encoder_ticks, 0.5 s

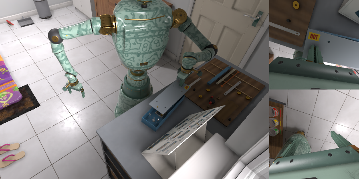R joints -24 86 -50 98 42 -17 89, 103 -523 682, 0 0 -100, -56 -83 0, 110. L joints 55 42 -55 121 117 -137 152, 397 191 938, 0 0 -100, 57 -82 0, 3. Torso joints 344. Base. Camera 1145 -341 1798, -65 18 -73, 24 97 3
1772,3021,1482,3163,2530,1850,3055,110,2670,2529,1420,3422,3384,490,3778,3,344,0,0,2048

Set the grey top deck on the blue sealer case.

1773,3020,1482,3162,2532,1850,3052,110,2678,2398,1365,3291,3255,560,3733,0,345,0,0,2048
